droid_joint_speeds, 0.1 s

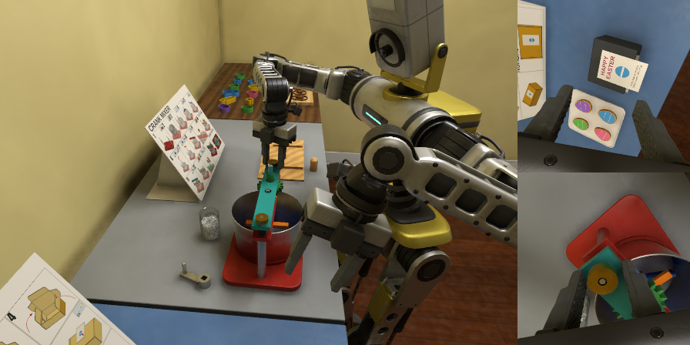R joints 96 40 -86 125 -82 94 43, 332 -114 204, 0 0 -100, -68 73 0, 39. L joints 126 85 -101 115 -87 92 -79, 404 390 302, 38 -1 -93, -87 33 -36, 64. Torso joints 470. Base. Camera 567 745 705, -19 -84 -52, -98 22 0

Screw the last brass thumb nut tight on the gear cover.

[0.01, 0.01, -0.03, 0.00, 0.00, -0.02, -2.21, 0.65, -0.01, 0.01, 0.00, 0.00, -0.01, -0.01, 0.00, 0.42, 0.003, 0.000, 0.000, 0.00]
